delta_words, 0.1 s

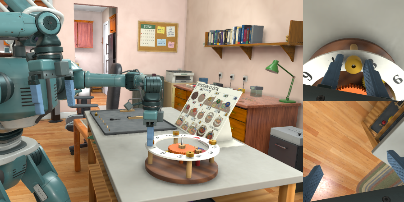R -249 141 690, 12 99 -4, 36 0 93, 110. L 5 316 937, 0 100 0, 7 0 100, 35. Base. Camera 424, 0 17 98, 100 -3 0

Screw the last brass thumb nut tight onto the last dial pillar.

R right 0 L right 0 ccw 29 B500500500
